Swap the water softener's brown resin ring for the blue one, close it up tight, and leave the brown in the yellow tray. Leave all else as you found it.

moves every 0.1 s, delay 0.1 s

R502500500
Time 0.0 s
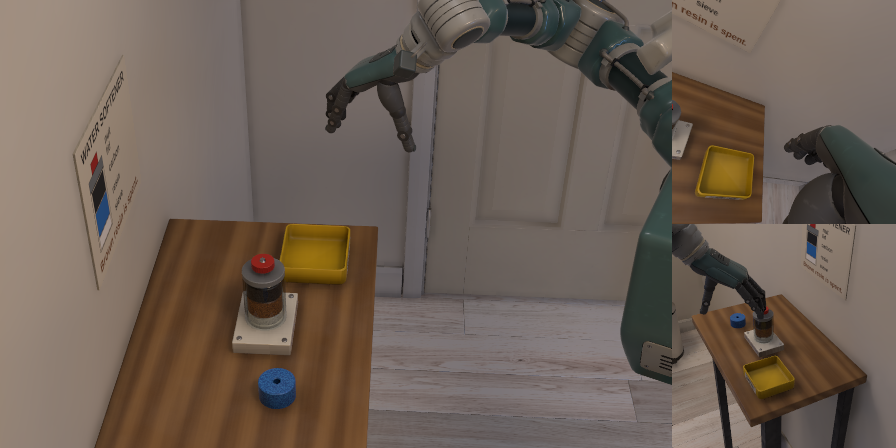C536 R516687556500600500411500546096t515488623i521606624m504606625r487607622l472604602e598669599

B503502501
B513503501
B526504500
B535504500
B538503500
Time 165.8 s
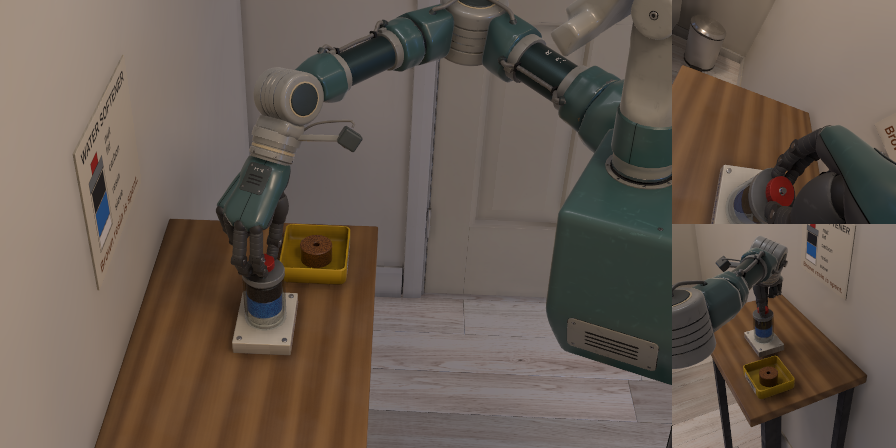C536 R480715521500600500446500416022t516529624i524564625m506566625r491541558l479540552e558663591

R500501499501539500500t503530488i498485495r499501499l500501499
R501501499501538500500t502527490i498487496m500485494e497467482
R501501500501537500500t501529489i497486495m500484493r500502499
R501501500501539500500t501528489i497486495l500501499e487495486
R501501500501544500500t500524491i498488496m500486494e478516490
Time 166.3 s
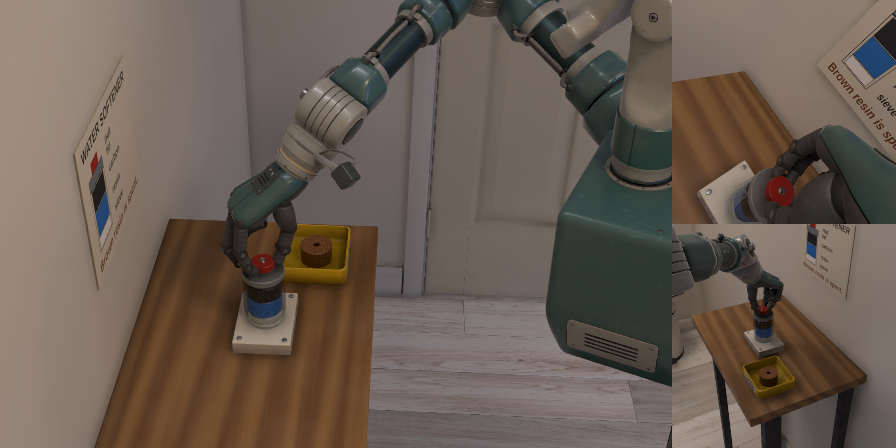C536 R480715521500600500405500470022t516528624i524565625m506566625r490542556l478541551e562641585

R501501500501549499500t501527490i498486495m500485494
R501501500501552499500
R501501500501555499500
R501501501501556500500i497487496
R502501501501556499500e469507455
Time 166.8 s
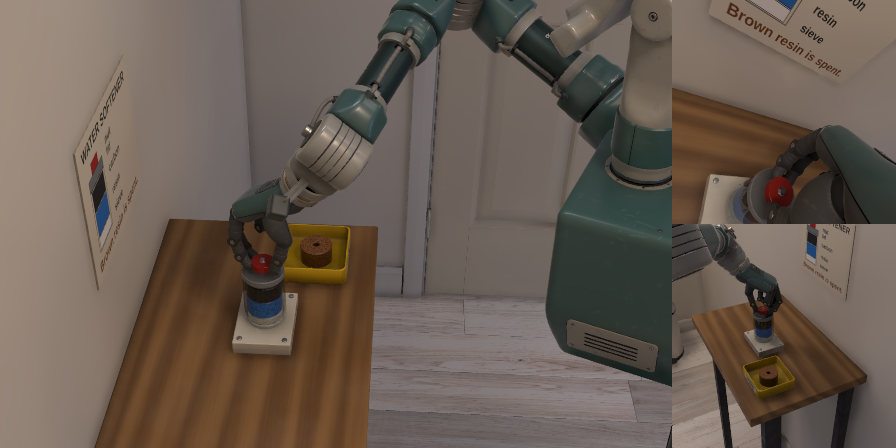C536 R479715521500600499418500557022t516527624i524564625m507565625r490543556l478542551e551640573

R502500501501556499500
R502500500501556499500e469534469
R502500500501553499500t503527490i498490496m499487494e469554481
R503500500500549499500e475551483
R505500500500544499500t508526491i499492497e483530478
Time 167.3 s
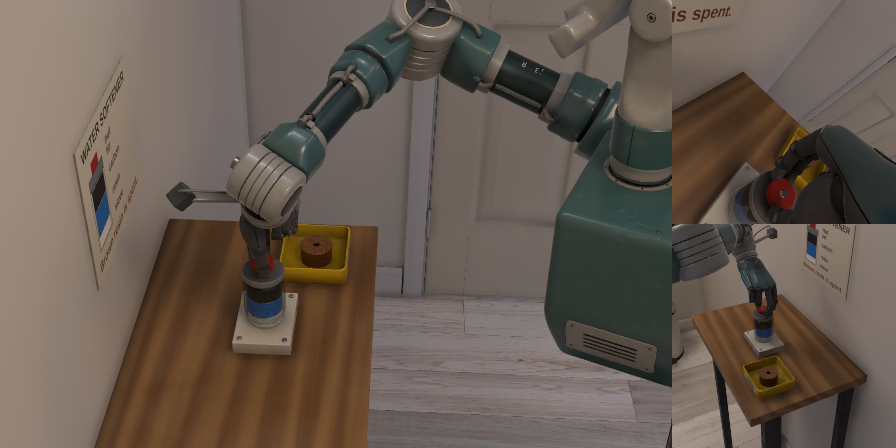C536 R479715521499600500501500600022t509527624i523562624m507566625r490543556l478542551e537649556

R505500499500540499500t511528491m498485494e489510473
R505500499500536500500t513530489i498491497m498484493e492500472
R505500499500533500500t514530489e493500473
R504500499500528500500e493505476
R504500499499522500500t515530489e494507481
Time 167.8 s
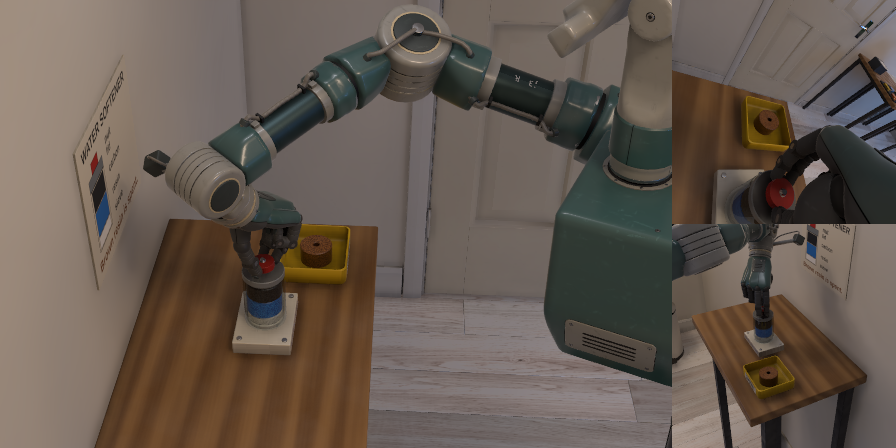C536 R479715521500600501563499578021t507528623i524562624m506565625r490543556l478542551e533652546

R504500499499513500500e494509485
Rt517530489
hold
Rt519529490
Rt516524493i498492498m499488495
Rt506509498i499497499m500495498
Rt499500500i500501500m500501500
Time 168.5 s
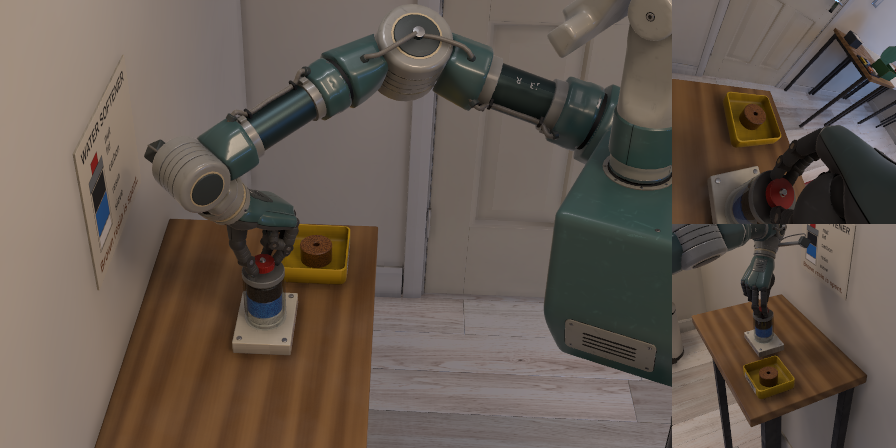C536 R479715521500600501573500568022t509527624i524562625m506566625r490543556l478542551e533650542

Rt499499500m500501500
Rt500499500i500502500m500502500
Rt500499500i500502500m500502500
Rt501496500i500505500m500505500r500500501l500500501
Rt505493500i499509500m500507500r500500503l500498504
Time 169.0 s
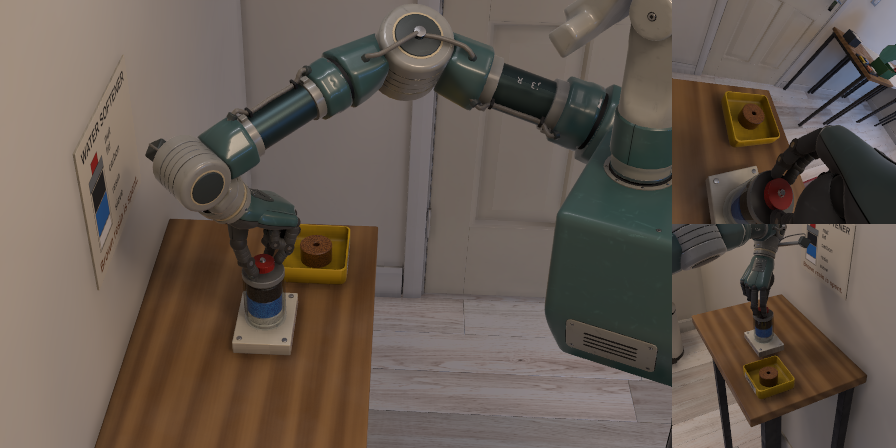C536 R480715521500600501574500567028t507524624i525565625m507568625r490543556l478542551e533650542

Rt506495500m500505500r500499504l501497504
Rt505498500r500498507l501499503
Rt503500500r500499504l501498503
R503496499r500501503l501498503
R503489499r500500502l501499503e497504489
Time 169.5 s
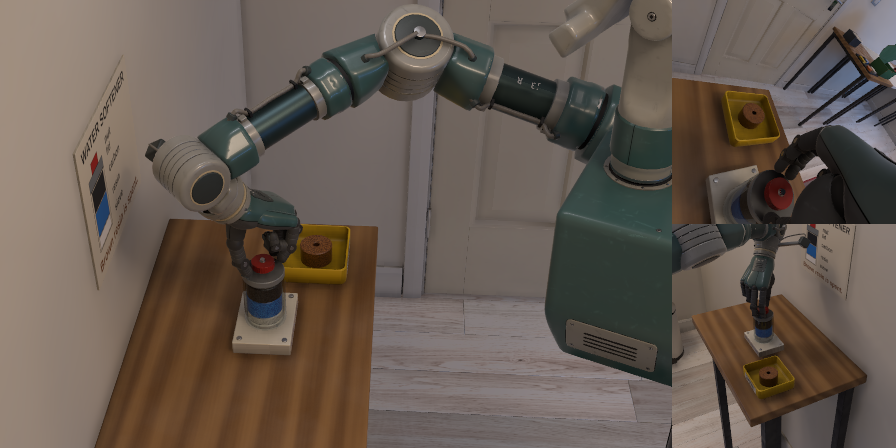C536 R480715521500600500574500567040t514519624i524574625m507574625r490541563l479539556e533650542

R506479500500499500500t501500501r500500502e500495489
R511473500500496500500e504488494
R525475501500488500500r500499501l500500501e508488514
R538482501500480500500i500501501r500499501e512491530
R545487502499477500500l500501501
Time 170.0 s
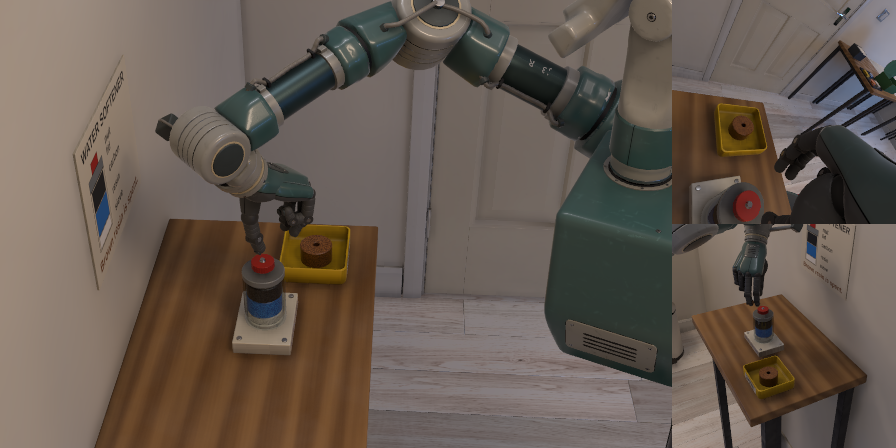C536 R486704521500600501565500576040t515519625i524574625m507574625r490541565l479538559e538640544

R543489501499478500500e518483523
R533491499500483500500e515484511
R522495498500489499500e508490504
R511498498e501499501
R504500499500499499500e496506500
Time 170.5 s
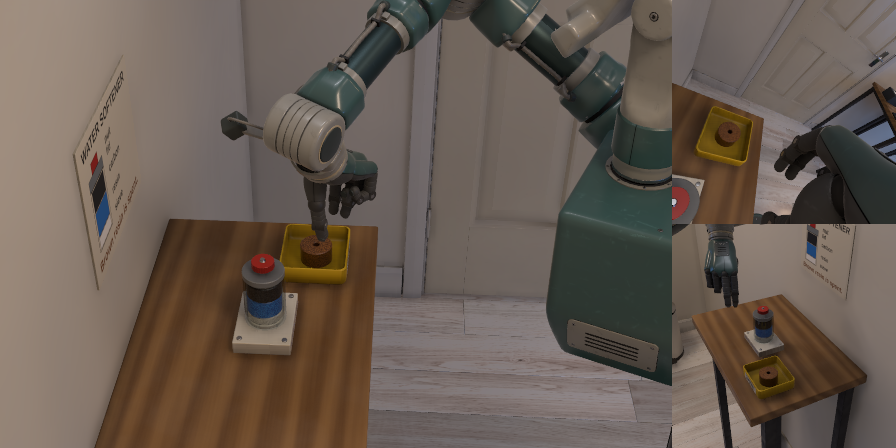C536 R503699523500600500539500592041t515519625i524575626m507574625r490540566l479539559e549629555

Re493510500
hold
hold
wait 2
R501501497
hold
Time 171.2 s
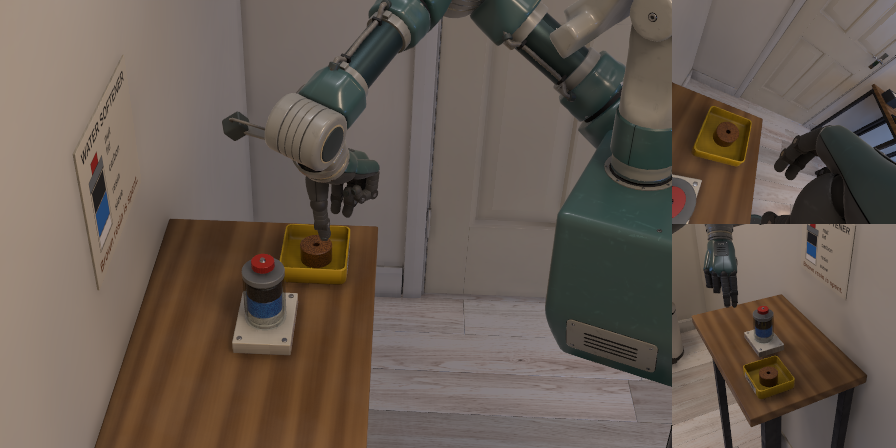C536 R503699523500600500539500592041t515519625i524575626m507574625r490540566l479539559e550628555

hold
hold
hold
hold
hold
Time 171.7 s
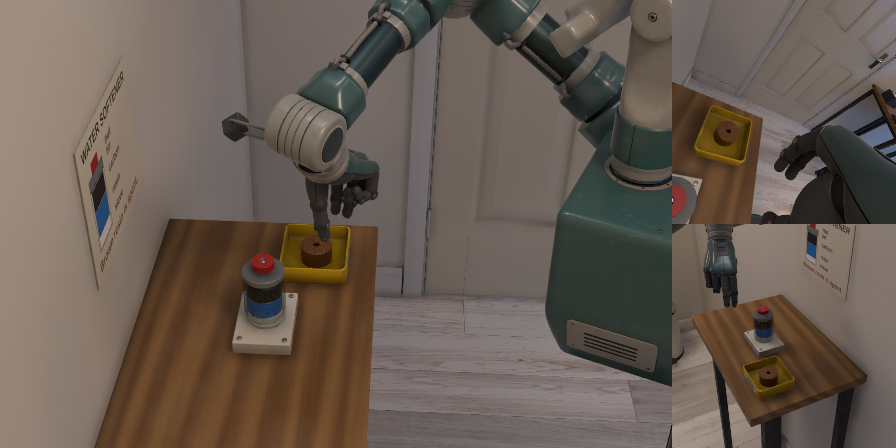C536 R503699522500600500539500592041t515519625i524575626m507574625r490540566l479539559e549628555

hold
hold
hold
hold
hold
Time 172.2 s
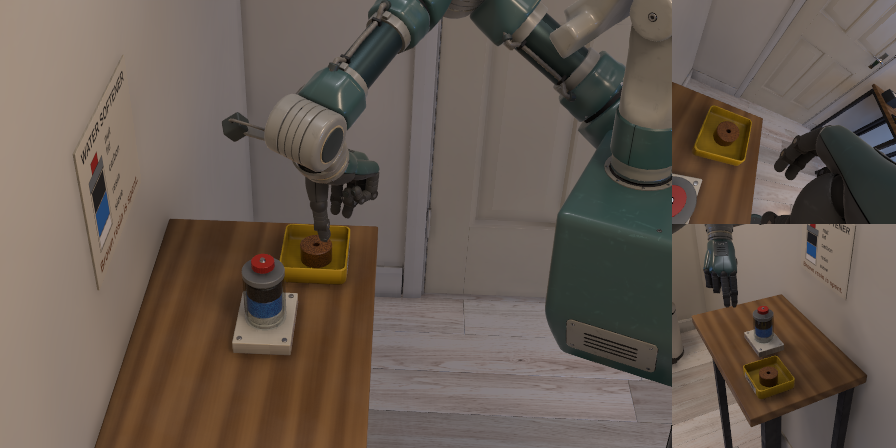C536 R503699522500600500539500592041t515519625i524575626m507574625r490540566l479539559e549628555

done
